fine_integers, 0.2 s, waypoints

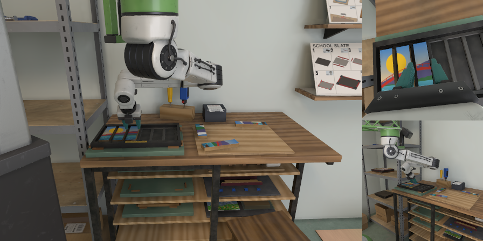R 581 334 931, 47 32 -82, 57 -82 0, 45. Base. Camera -200 -433 1335, 79 51 -34, 54 -84 0
58058,33353,93052,-27107,-8567,-8460,4472,0,0,0

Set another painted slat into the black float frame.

58812,31476,96398,-27613,-7554,-8478,5572,1,1,4
